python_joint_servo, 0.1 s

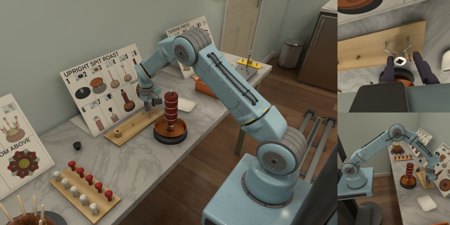R joints 0 51 -10 82 -4 57 -29, 658 -62 54, 0 1 -100, -1 -100 -1, 39. Torso joints 536. Base. Camera 5 611 722, 49 -63 -60, -78 -62 1
arm.servo_j([-0.001, 0.887, -0.183, 1.432, -0.065, 0.987, -0.501])
arm.gripper.move(0.039)
torso.move(0.536)
base.move(0.000, 0.000, 0.000)

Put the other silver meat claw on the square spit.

arm.gripper.move(0.000)
